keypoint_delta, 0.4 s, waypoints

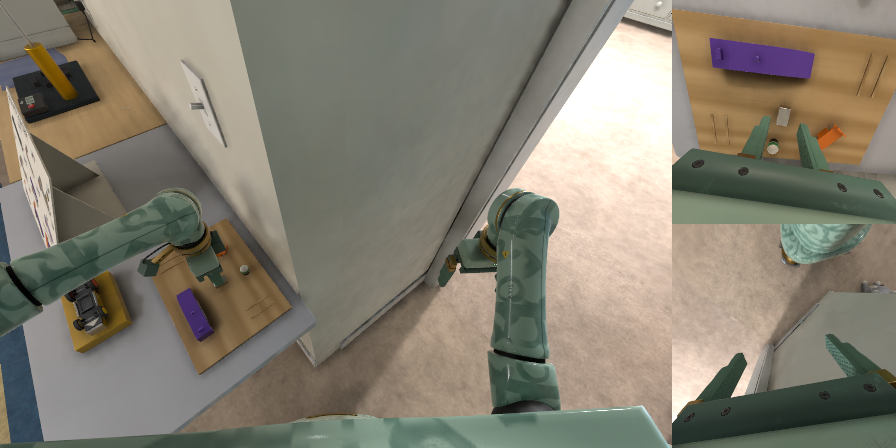R 279 570 276, 0 100 0, -100 0 -5, 110. L -267 601 306, -1 100 0, -53 0 85, 38. Base. Camera 660, 0 81 59, 100 0 0

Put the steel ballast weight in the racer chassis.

R500500500 L500533498501499501501499502 B500500500
